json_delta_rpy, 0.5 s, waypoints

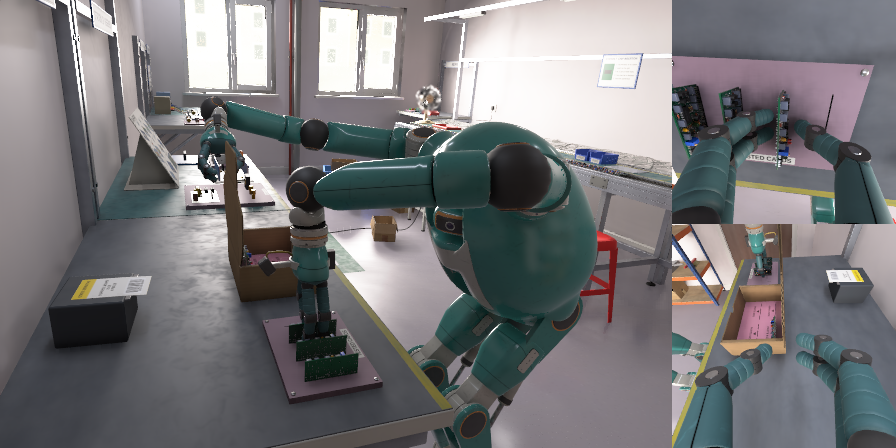R 657 -200 194, 0 82 -57, 100 0 1, 26, tips 0 -22 145, 12 21 146, -12 21 146. L 566 290 31, 0 10 -100, -1 -100 -10, 22, tips 0 20 145, 12 -19 147, -12 -19 147. Base. Camera 758 954 440, -31 -90 -31, -95 32 4

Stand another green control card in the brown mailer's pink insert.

{"right": {"position": {"x": 0.1, "y": 0.6, "z": -0.1}, "rotation": {"roll": 0.0, "pitch": -0.3, "yaw": 0.1}, "grip": 0.21, "thumb": {"thumb_x": 0.0, "thumb_y": 0.0, "thumb_z": 0.1}, "index": {"index_x": 0.0, "index_y": 0.4, "index_z": 0.1}, "middle": {"middle_x": 0.0, "middle_y": 0.4, "middle_z": 0.1}}, "left": {"position": {"x": -0.1, "y": 0.4, "z": -0.4}, "grip": 0.09, "thumb": {"thumb_x": 0.0, "thumb_y": -5.1, "thumb_z": 0.0}, "index": {"index_x": 0.0, "index_y": 6.2, "index_z": 0.0}, "middle": {"middle_x": 0.0, "middle_y": 6.0, "middle_z": -1.0}}, "base": {"forward": 0.2, "left": -0.2, "turn_left": 0.0}}
